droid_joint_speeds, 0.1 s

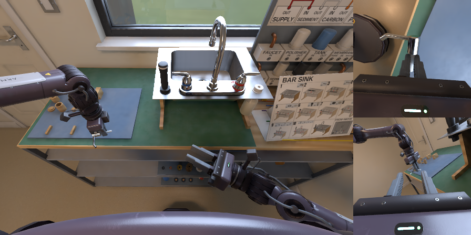R joints -33 66 -24 135 4 24 53, 321 -48 203, 47 88 6, 82 -41 -39, 39. L joints 101 53 -123 95 -68 5 -122, 478 319 73, -3 3 -100, 96 29 -2, 7. Torso joints 764. Base. Head 0 53. Camera 128 0 647, 60 0 -80, 0 -100 0

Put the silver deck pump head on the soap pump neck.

[0.09, 0.17, 0.28, 0.08, -0.17, -0.22, 0.98, 0.65, -0.05, -0.09, 0.18, 0.07, -0.19, 0.02, 0.87, 1.00, 0.000, 0.000, 0.000, 0.00, 0.00, 0.00]
